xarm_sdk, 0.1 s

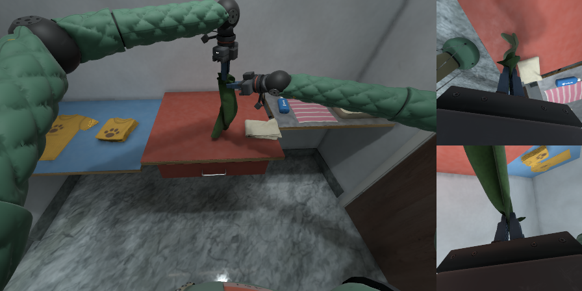R 837 -96 474, 59 76 -29, -79 61 1, 5. L 846 -74 507, 0 -1 -100, 79 -61 1, 5. Base. Head -3 45. Camera 148 -8 810, 70 -4 -72, -5 -100 0
right.set_servo_cartesian([837.3, -96.1, 474.1, 178.4, 73.3, -129.5])
right.set_gripper_position(39)
left.set_servo_cartesian([846.4, -74.5, 507.2, 179.6, 0.1, 52.2])
left.set_gripper_position(37)
base.move(0.0, 0.0, 0.0)
head.move(-3.1, 45.1)

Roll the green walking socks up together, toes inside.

right.set_servo_cartesian([838.3, -97.0, 475.0, 178.6, 73.3, -129.5])
right.set_gripper_position(0)
left.set_servo_cartesian([845.9, -74.6, 506.6, 179.7, 0.1, 51.7])
left.set_gripper_position(269)
base.move(-0.1, 0.1, 0.0)
